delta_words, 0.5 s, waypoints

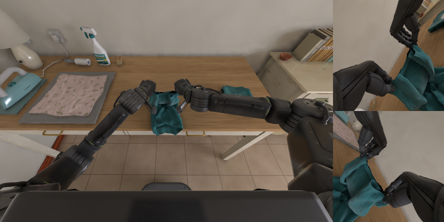R 59 432 427, -2 88 48, -47 -43 77, 0, tips 11 32 105, 18 43 106, 2 41 106, -11 38 102, -24 40 91. L -72 433 422, -2 88 48, -40 43 -81, 0, tips 12 -32 105, 18 -43 106, 4 -45 108, -10 -38 102, -24 -40 92. Base. Head 0 54. Camera 1403, 0 81 58, 100 0 0

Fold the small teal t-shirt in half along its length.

R down 1 away 1 tipaway 0t507536478i497477488m503488493r500500500l500500500 L away 1 tipaway 0t506462477i496523488m500516491r500500500l500499500 B500500500
